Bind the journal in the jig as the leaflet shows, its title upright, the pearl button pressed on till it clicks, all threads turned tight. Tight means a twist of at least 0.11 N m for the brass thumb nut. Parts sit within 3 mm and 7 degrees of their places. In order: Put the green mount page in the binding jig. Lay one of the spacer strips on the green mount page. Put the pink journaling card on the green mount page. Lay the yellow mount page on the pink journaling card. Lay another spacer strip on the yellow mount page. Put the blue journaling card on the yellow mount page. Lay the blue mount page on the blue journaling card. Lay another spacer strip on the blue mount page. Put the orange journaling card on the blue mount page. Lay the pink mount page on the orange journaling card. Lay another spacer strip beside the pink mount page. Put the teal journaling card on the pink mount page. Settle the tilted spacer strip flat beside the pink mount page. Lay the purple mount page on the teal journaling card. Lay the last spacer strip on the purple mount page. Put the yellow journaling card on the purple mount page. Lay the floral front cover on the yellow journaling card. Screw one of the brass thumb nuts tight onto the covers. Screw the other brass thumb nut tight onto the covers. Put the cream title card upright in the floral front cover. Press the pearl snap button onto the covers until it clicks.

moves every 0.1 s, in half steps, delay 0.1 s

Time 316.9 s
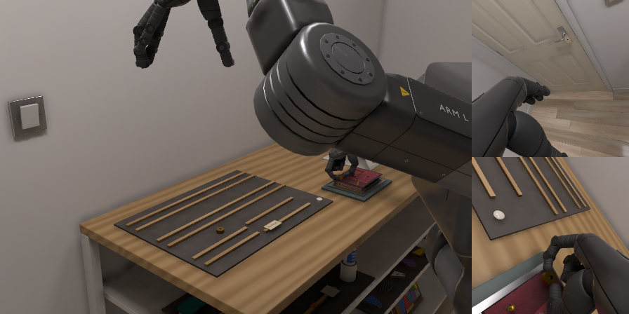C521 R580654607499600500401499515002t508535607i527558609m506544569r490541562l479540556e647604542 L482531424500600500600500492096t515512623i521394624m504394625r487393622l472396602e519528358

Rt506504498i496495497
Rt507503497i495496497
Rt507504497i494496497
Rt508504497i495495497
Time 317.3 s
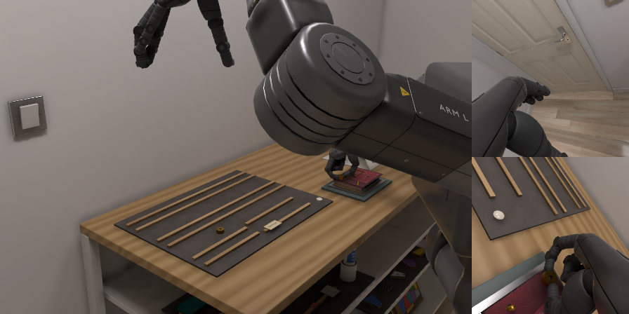C521 R580654607499600500401499515004t512533607i524560609m506544569r490541562l479540556e647604542 L482531424500600500600500492096t515512623i521394624m504394625r487393622l472396602e519528358

Rt507505497i496494497
Rt506505497
Rt503499499i499499499
Rt502498499i499502499
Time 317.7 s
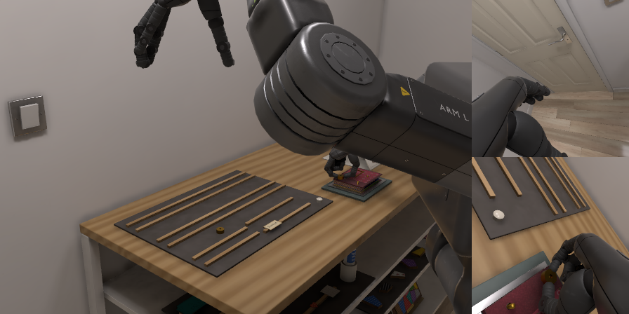C521 R580654607499600500401499515007t518531607i518562609m506544569r490541562l479540556e647604542 L482531424500600500600500492096t515512623i521394624m504394625r487393622l472396602e519528358

Rt502497499i500504499
Rt500498499
Rt494499500i505501500
Rt489501500i510498500
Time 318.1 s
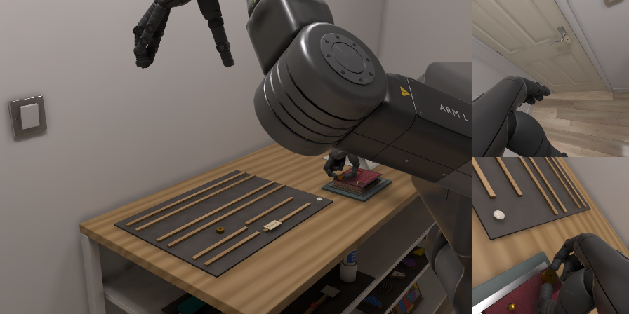C521 R580654607499600500401499515011t519529606i518565608m506544569r490541562l479540556e647604542 L482531424500600500600500492096t515512623i521394624m504394625r487393622l472396602e519528358

Rt487503500i511496500
Rt492504500i506495500
Rt499505500i501494499
Rt504507499i496492498
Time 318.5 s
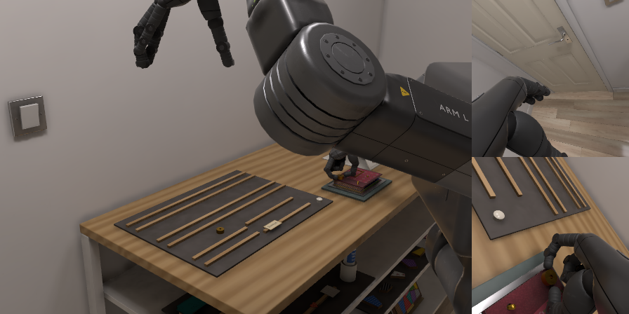C521 R580654607499600500401499515006t505532606i529561608m506544569r490541562l479540556e647604542 L482531424500600500600500492096t515512623i521394624m504394625r487393622l472396602e519528358

Rt505508499i495492498
Rt505505499i496495498
Rt505504498
Rt506504498i496496497
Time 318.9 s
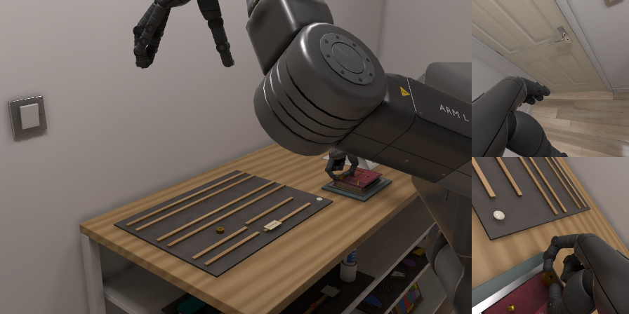C521 R580654606499600500401499515002t508535607i527558609m506544569r490541562l479540556e647604542 L482531424500600500600500492096t515512623i521394624m504394625r487393622l472396602e519528358

Rt507504498i495496497
Rt508504498i495496497
Rt508504497i495495497
Rt507504497i496494497
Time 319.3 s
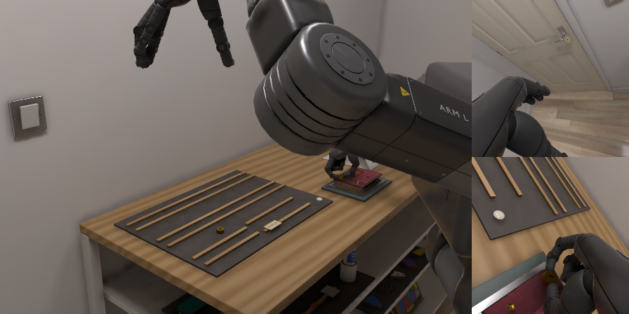C521 R580654607499600500401499515005t514533607i522562609m506544569r490541562l479540556e647604542 L482531424500600500600500492096t515512623i521394624m504394625r487393622l472396602e519528358

Rt506505497
Rt505505497i499493497
Rt503499499i499500499
Rt502497499i499504499
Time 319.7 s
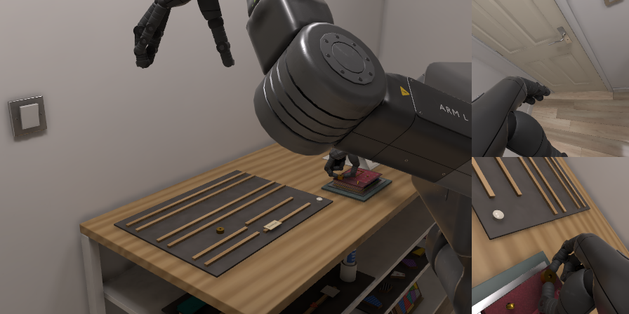C521 R580654607499600500401499515007t518531607i518562609m506544569r490541562l479540556e647604542 L482531424500600500600500492096t515512623i521394624m504394625r487393622l472396602e519528358

Rt501497499
Rt496498500i503502500
Rt491501500i508499500
Rt487502500i511496500
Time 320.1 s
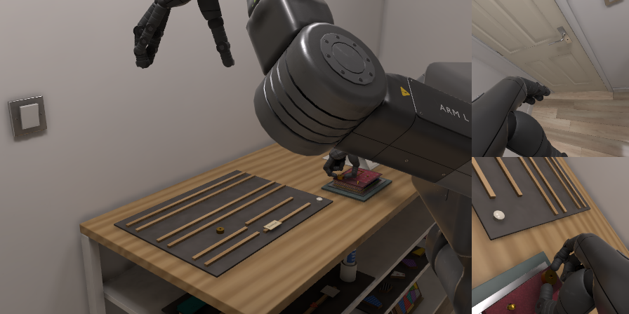C521 R580654606499600500401499515012t517528606i519565608m506544569r490541562l479540556e647604542 L482531424500600500600500492096t515512623i521394624m504394625r487393622l472396602e519528358

Rt490503500i508495500
Rt496504500i503495500
Rt502507499i498494498
Rt505508498i496492497
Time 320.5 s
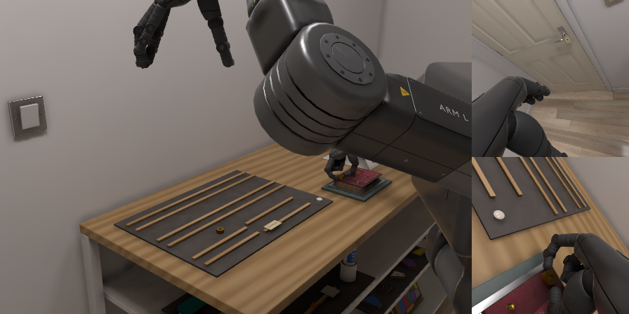C521 R580654607499600500401499515005t506532607i529560608m506544569r490541562l479540556e647604542 L482531424500600500600500492096t515512623i521394624m504394625r487393622l472396602e519528358

Rt506506499
Ri496495498
Rt506504498
Rt506504498i495496497
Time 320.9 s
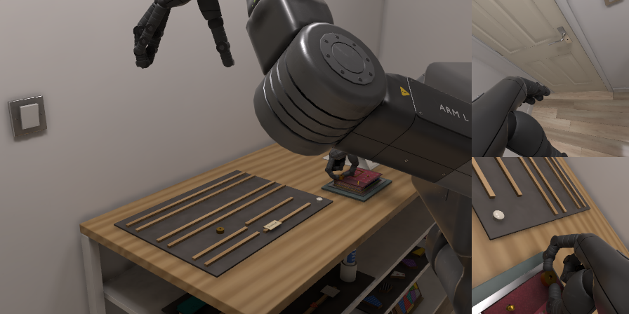C521 R580654607499600500401499515002t508534607i527559609m506544569r490541562l479540556e647604542 L482531424500600500600500492096t515512623i521394624m504394625r487393622l472396602e519528358

Rt507504498i495496497
Rt508504497i495495497
Rt508504497i495494497
Rt508505497
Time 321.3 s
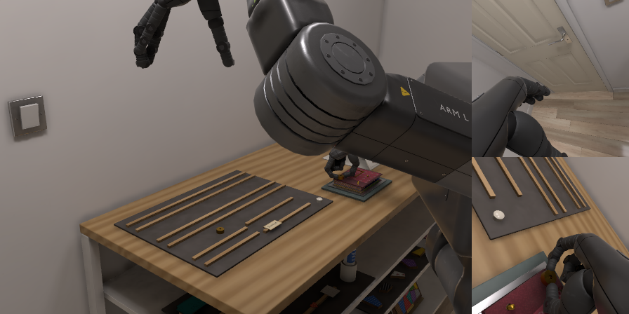C521 R580654607499600500401499515005t513533608i521562609m506544569r490541562l479540556e647604542 L482531424500600500600500492096t515512623i521394624m504394625r487393622l472396602e519528358

Ri499493497
Rt503499499i500500499
Rt502498499i500503499
Rt501497499i499504499
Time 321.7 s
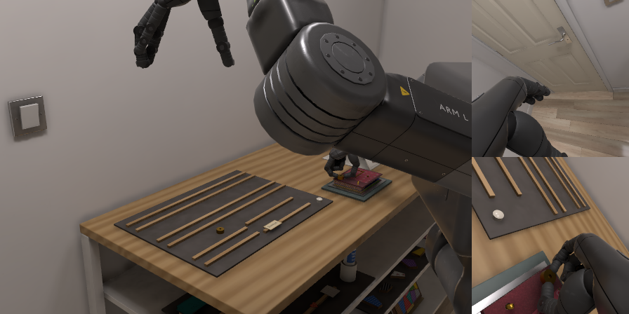C521 R580654607499600500401499515007t518531607i518562609m506544569r490541562l479540556e647604542 L482531424500600500600500492096t515512623i521394624m504394625r487393622l472396602e519528358

Rt499498500i501503500
Rt493500500i506501500
Rt489502500i511498500
Rt488503500i510496500
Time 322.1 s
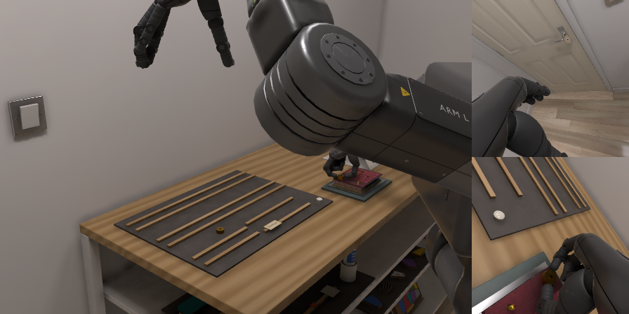C521 R580654606499600500401499515011t514529607i522565608m506544569r490541562l479540556e647604542 L482531424500600500600500492096t515512623i521394624m504394625r487393622l472396602e519528358

Rt493503500i505495500
Rt500505499i500493499
Rt505508498i496492498
Rt505508498i495492497
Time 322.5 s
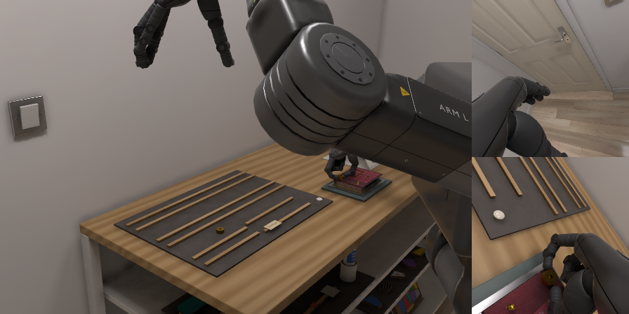C521 R580654607499600500401499515002t507534606i528558608m506544569r490541562l479540556e647604542 L482531424500600500600500492096t515512623i521394624m504394625r487393622l472396602e519528358

Rt505505499i496495498
Rt506504499i496495498
Rt507503498i496496497
Rt507503498i495496497
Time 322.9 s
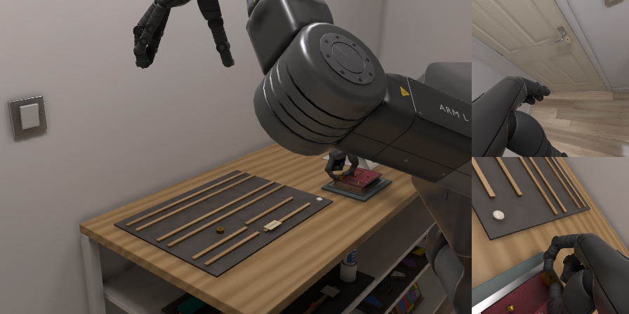C521 R580654607499600500401499515002t508534607i526559609m506544569r490541562l479540556e647604542 L482531424500600500600500492096t515512623i521394624m504394625r487393622l472396602e519528358

Rt508504498i495496497
Rt508504497i495495497
Rt508504497i496494497
Rt507505497
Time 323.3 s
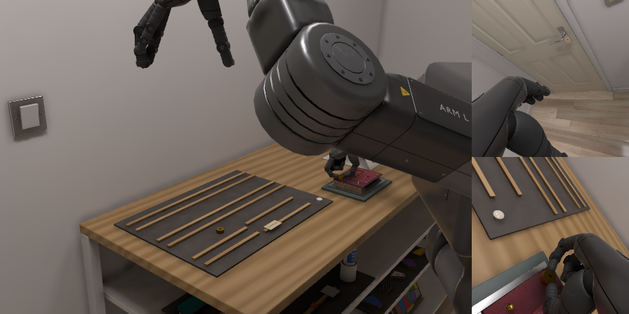C521 R580654607500600500401499515005t514533607i520562609m506544569r490541562l479540556e647604542 L482531424500600500600500492096t515512623i521394624m504394625r487393622l472396602e519528358

Rt506505497
Rt503498499i500502500
Rt502497499i499504499
Rt500497499i500504499
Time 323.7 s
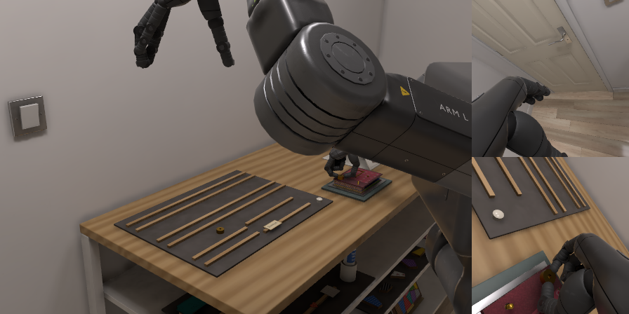C521 R580654607499600500401499515008t518530607i518562609m506544569r490541562l479540556e647604542 L482531424500600500600500492096t515512623i521394624m504394625r487393622l472396602e519528358

Rt495499500i504502500
R498498499t490501500i509499500
Rt488502500i511496500
Rt492503500i508495500
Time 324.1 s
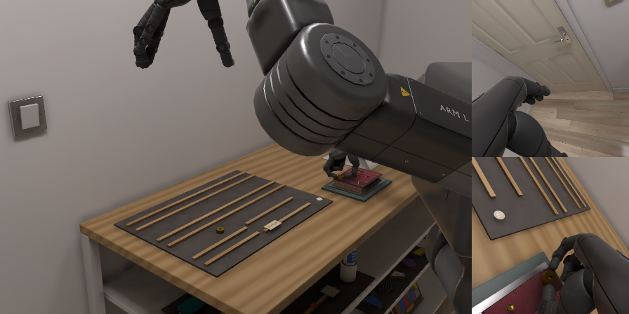C521 R580654607500600500401500515009t509530606i526564608m506544569r490541562l479540556e647604542 L482531424500600500600500492096t515512623i521394624m504394625r487393622l472396602e519528358

Rt497505500i502494500
Rt503507499i497493498
Rt505508499i495492498
Rt506505499i496494498
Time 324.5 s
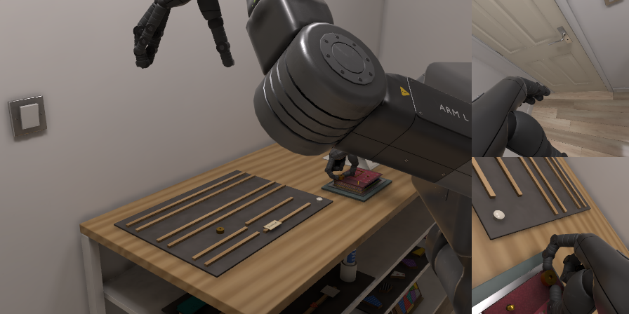C521 R580654607499600500401499515002t507535606i528558608m506544569r490541562l479540556e647604542 L482531424500600500600500492096t515512623i521394624m504394625r487393622l472396602e519528358

Ri496495498
Rt506504498i496495497
Rt507504498i495496497
Rt508504497i495496496
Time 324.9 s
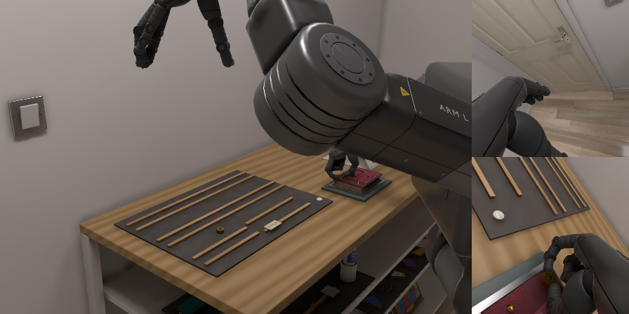C521 R580654607499600500401499515003t509534607i526559609m506544569r490541562l479540556e647604542 L482531424500600500600500492096t515512623i521394624m504394625r487393622l472396602e519528358

Rt508504497i495495496
Rt508504497i496494497
Ri497493497
Rt505505497
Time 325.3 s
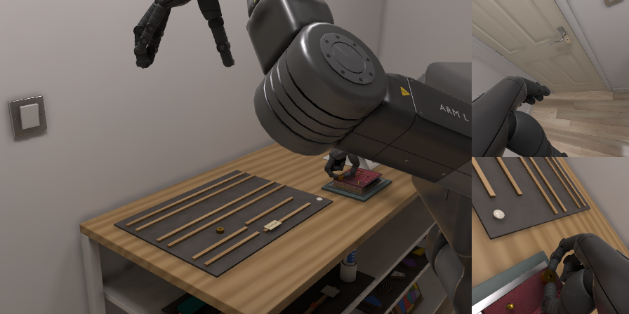C521 R580654607499600500401499515006t516532607i520562609m506544569r490541562l479540556e647604542 L482531424500600500600500492096t515512623i521394624m504394625r487393622l472396602e519528358

Rt502499499i499500499
Rt502497499i499503499
Ri499504500
Rt498498500i503503500
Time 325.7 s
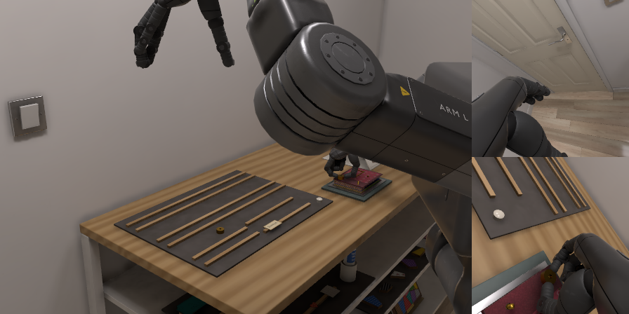C521 R580654607499600500401499515009t519530606i518563608m506544569r490541562l479540556e647604542 L482531424500600500600500492096t515512623i521394624m504394625r487393622l472396602e519528358

Rt492500500i507500500
R498498499t488502501i511497500
Rt488503500i509496500
Rt494504500i504495500
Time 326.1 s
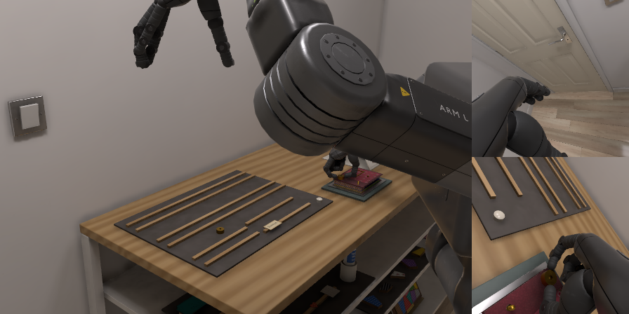C521 R580654606499600500401499515009t509530607i527563608m506544569r490541562l479540556e647604542 L482531424500600500600500492096t515512623i521394624m504394625r487393622l472396602e519528358

Rt501506499i499493499
Rt505508499i495492498
Rt506506499
Rt505504499
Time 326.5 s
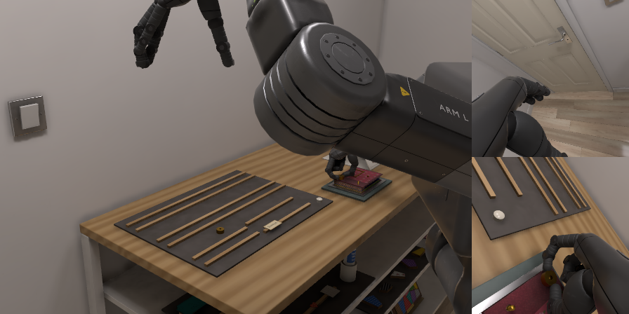C521 R580654606499600500401499515001t507535607i528558609m506544569r490541562l479540556e647604542 L482531424500600500600500492096t515512623i521394624m504394625r487393622l472396602e519528358

Rt506504498
Rt507503498i496495497
Ri495495496
Rt507504497i494495496
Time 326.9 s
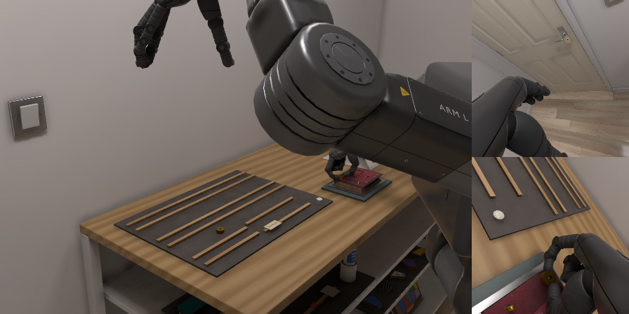C521 R580654607499600500401499515004t511533607i525560609m506544569r490541562l479540556e647604542 L482531424500600500600500492096t515512623i521394624m504394625r487393622l472396602e519528358

Rt508504497i495495496
Rt507504497i496494496
Rt506505497i498493497
Rt503499499i499499499
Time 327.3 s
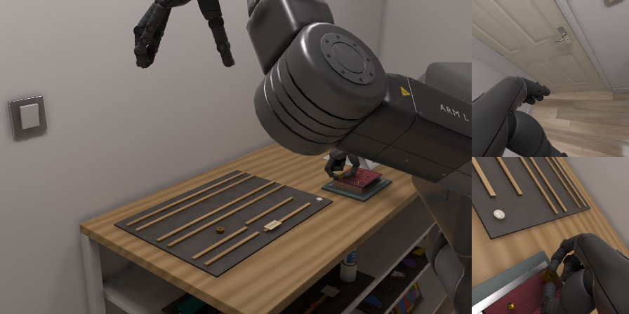C521 R580654607499600500401499515006t518532607i518562609m506544569r490541562l479540556e647604542 L482531424500600500600500492096t515512623i521394624m504394625r487393622l472396602e519528358

Rt502498499i500502499
Rt502497500i500504500
Rt499498500
Rt494499500i505501500
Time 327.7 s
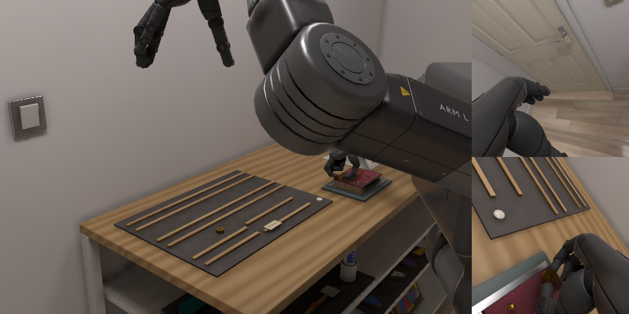C521 R580654607499600500401499515010t519529607i518564608m506544569r490541562l479540556e647604542 L482531424500600500600500492096t515512623i521394624m504394625r487393622l472396602e519528358

Rt489501500i510498500
Rt488502500i511496500
Rt492504500i506495500
Rt499505499i501494498
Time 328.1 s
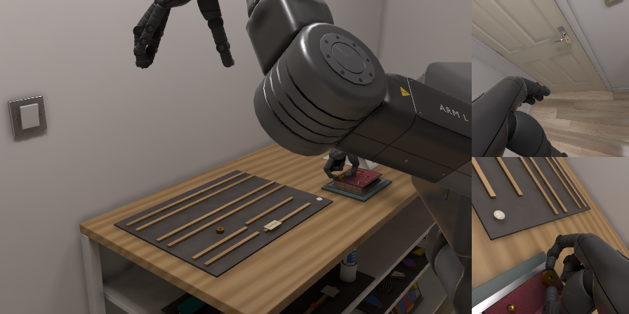C521 R580654607499600500401499515008t507530607i529562609m506544569r490541562l479540556e647604542 L482531424500600500600500492096t515512623i521394624m504394625r487393622l472396602e519528358

Rt504508499i497493498
Rt505508498i495493497
Rt505505499i496495498
Ri496495498
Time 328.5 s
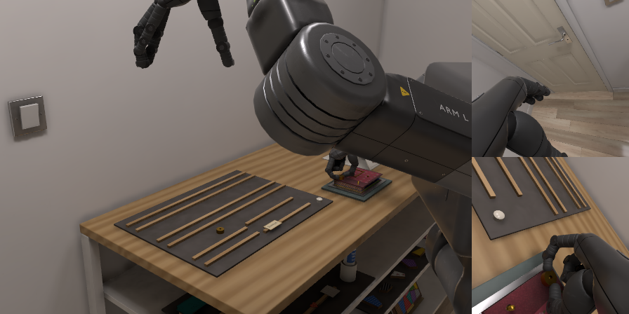C521 R580654606499600500401499515001t508535607i528558608m506544569r490541562l479540556e647604542 L482531424500600500600500492096t515512623i521394624m504394625r487393622l472396602e519528358

Rt506503498i496495497
Rt507503498i495495497
Rt508504498i495495497
Rt508504497i495495497
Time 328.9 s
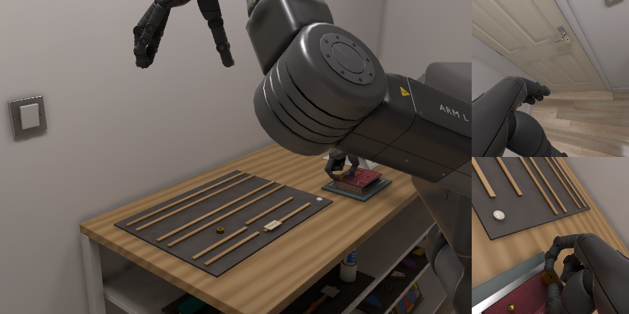C521 R580654607499600500401499515004t511533607i524560609m506544569r490541562l479540556e647604542 L482531424500600500600500492096t515512623i521394624m504394625r487393622l472396602e519528358

Rt507505497i496494497
Rt506505497i497494497
hold
Rt502499499i499501499
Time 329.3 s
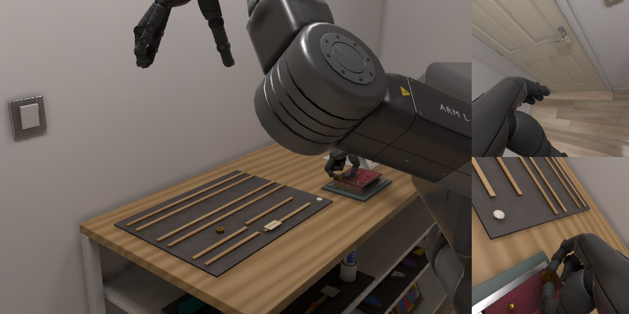C521 R580654607499600500401499515006t518532607i518561609m506544569r490541562l479540556e647604542 L482531424500600500600500492096t515512623i521394624m504394625r487393622l472396602e519528358

Rt502497499i499504499
Rt501497499
Rt496498500i503502500
R498498499t490500500i508500500
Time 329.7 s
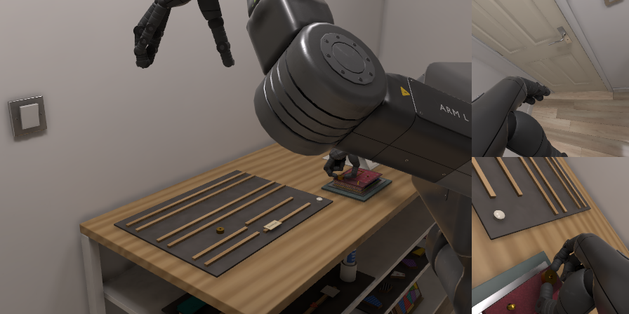C521 R580654606499600500401499515011t519529606i518565608m506544569r490541562l479540556e647604542 L482531424500600500600500492096t515512623i521394624m504394625r487393622l472396602e519528358

Rt487502500i511497500
Rt490504500i508495500
Rt496505500i503494500
Rt502507499i498493498
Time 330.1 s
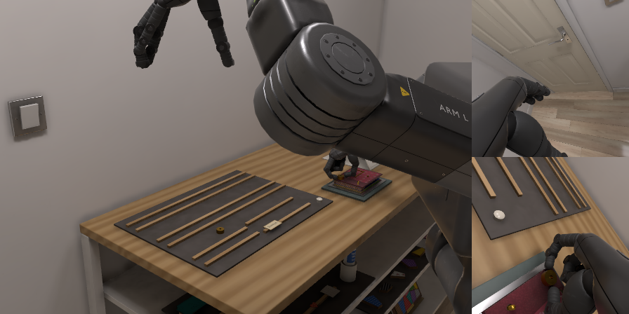C521 R580655607499600500401499515007t506531606i529561608m506544569r490541562l479540556e647604542 L482531424500600500600500492096t515512623i521394624m504394625r487393622l472396602e519528358

Rt506508499i496492498
Rt506505499i496494498
hold
Rt506504498i496496497
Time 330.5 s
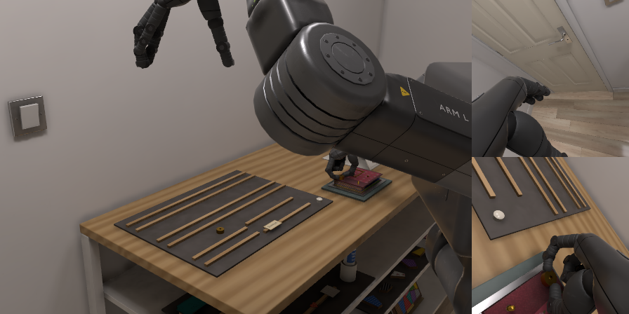C521 R580654607499600500401499515001t508535607i528558609m506544569r490541562l479540556e647604542 L482531424500600500600500492096t515512623i521394624m504394625r487393622l472396602e519528358

Rt506504498i495496497
Rt508504497i495496497
Rt508504497i495495497
Rt508504497i496494497
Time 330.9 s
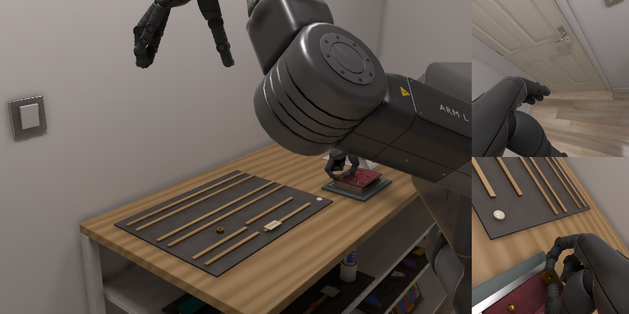C521 R580654607499600500401499515004t512533607i523561609m506544569r490541562l479540556e647604542 L482531424500600500600500492096t515512623i521394624m504394625r487393622l472396602e519528358

Ri496494497
Rt505505497
Rt503499499i499500499
Rt503498499i500503499
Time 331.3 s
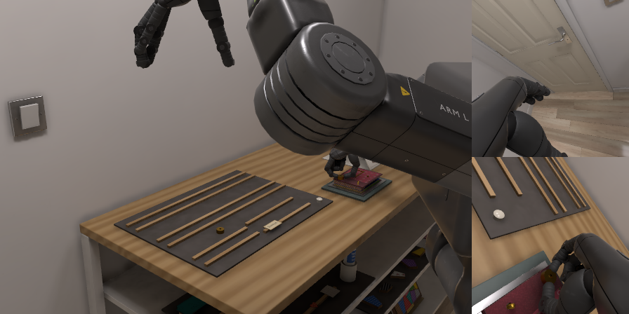C521 R580654607499600500401499515006t517532607i518561609m506544569r490541562l479540556e647604542 L482531424500600500600500492096t515512623i521394624m504394625r487393622l472396602e519528358

Rt502497499i500504499
Rt498498500i501503500
Rt493500500i506501500
Rt488502500i510498500
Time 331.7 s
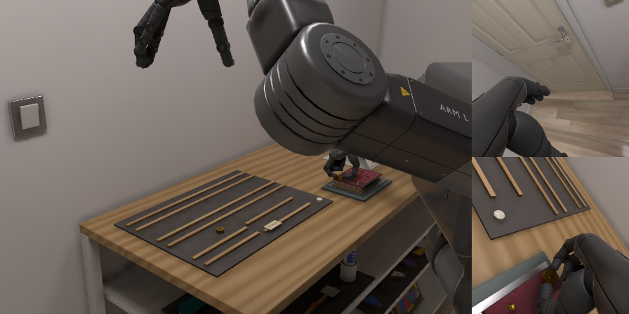C521 R580654606499600500401499515011t516529607i520565608m506544569r490541562l479540556e647604542 L482531424500600500600500492096t515512623i521394624m504394625r487393622l472396602e519528358

Rt488503500i510496500
Rt493503500i505495500
Rt500505499i500493499
Rt505508499i496492498
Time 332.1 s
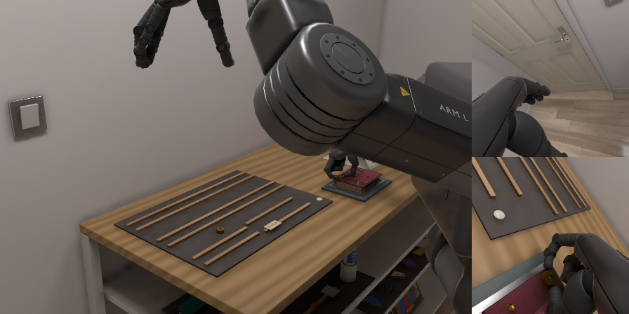C521 R580655607499600500401499515004t506533606i529560608m506544569r490541562l479540556e647604542 L482531424500600500600500492096t515512623i521394624m504394625r487393622l472396602e519528358

Rt506508499i496493498
Rt505505499i496495498
Rt505504498
Rt506503498i495495497
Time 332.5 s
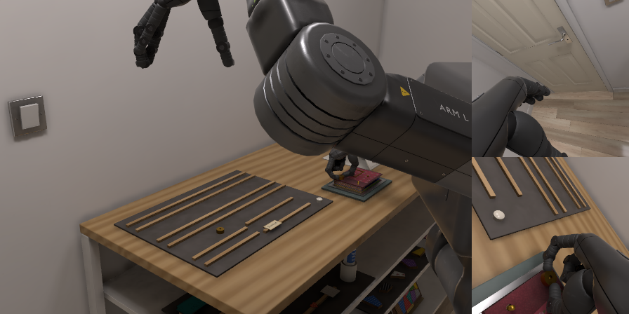C521 R580654607499600500401499515002t508535607i527558609m506544569r490541562l479540556e647604542 L482531424500600500600500492096t515512623i521394624m504394625r487393622l472396602e519528358

Rt507503498i495496497
Rt508504498i495496497
Rt508504497i496495497
Rt507504497i496494497
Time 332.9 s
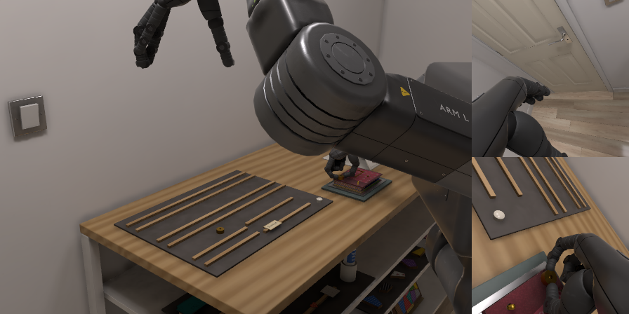C521 R580654607499600500401499515005t513533607i522561609m506544569r490541562l479540556e647604542 L482531424500600500600500492096t515512623i521394624m504394625r487393622l472396602e519528358

Rt506505497
Rt505505497
Rt502498499i499501499
Rt502497499i499504499
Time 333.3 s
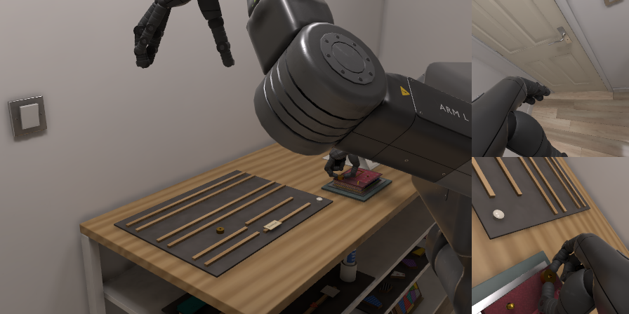C521 R580654607499600500401499515007t518531607i518562609m506544569r490541562l479540556e647604542 L482531424500600500600500492096t515512623i521394624m504394625r487393622l472396602e519528358

Rt500497499i500504499
Rt496499500i504502500
Rt490501500i509499500
Rt488503500i511496500
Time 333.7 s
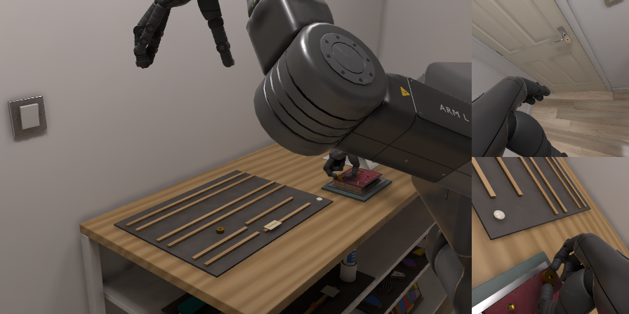C521 R580654606499600500401499515011t516528606i520565608m506544569r490541562l479540556e647604542 L482531424500600500600500492096t515512623i521394624m504394625r487393622l472396602e519528358

Rt491503500i508495500
Rt497505500i502494500
Rt503507499i497493498
Rt505508499i495492498
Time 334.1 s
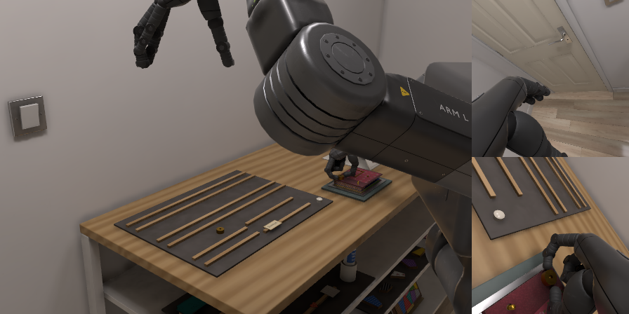C521 R580655607499600500401499515004t506533606i529559608m506544569r490541562l479540556e647604542 L482531424500600500600500492096t515512623i521394624m504394625r487393622l472396602e519528358

Rt506505499i496494498
Ri496495498
Rt506504498
Rt506504498i495496497
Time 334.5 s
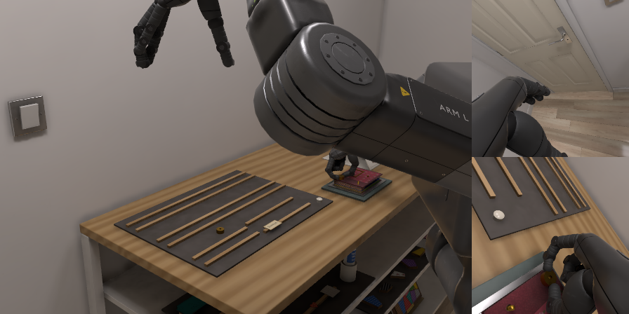C521 R580654607499600500401499515002t508534607i527558609m506544569r490541562l479540556e647604542 L482531424500600500600500492096t515512623i521394624m504394625r487393622l472396602e519528358

Rt508504497
Rt509504497i495496497
Ri495495497
Rt507505497
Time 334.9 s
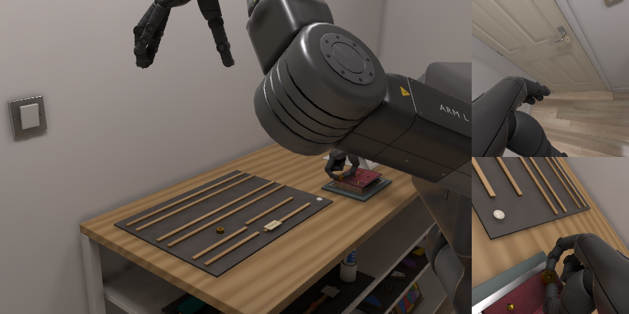C521 R580654607499600500401499515005t514533608i522562609m506544569r490541562l479540556e647604542 L482531424500600500600500492096t515512623i521394624m504394625r487393622l472396602e519528358

hold
Rt503499499i499500499
Rt502498499i499503499
Rt502497499i500504499
